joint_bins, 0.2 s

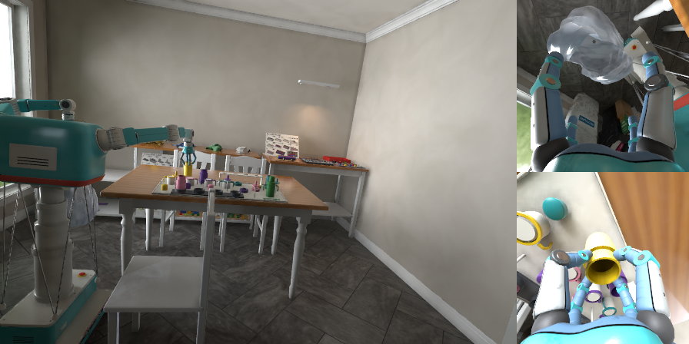R joints 85 69 -86 46 103 -79 64, 583 -569 144, 12 -6 -99, 34 -93 10, 42, tips 0 -28 123, 28 0 123, 0 28 122, -27 0 123. L joints 98 52 -65 110 -73 98 -9, 398 135 247, 0 0 -100, 0 -100 0, 126, tips 0 73 123, 73 0 123, 0 -73 123, -73 0 123. Torso joints 357. Base. Camera -1403 -840 509, 98 -12 -19, -10 -99 12

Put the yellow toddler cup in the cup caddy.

129 150 131 147 127 123 127 55 128 128 128 128 128 128 128 128 128 128 128 128 128 128 128 128 128 128 128 255 128 128 128 128 128 128 128 128 128 128 128 128 128 128 128 128
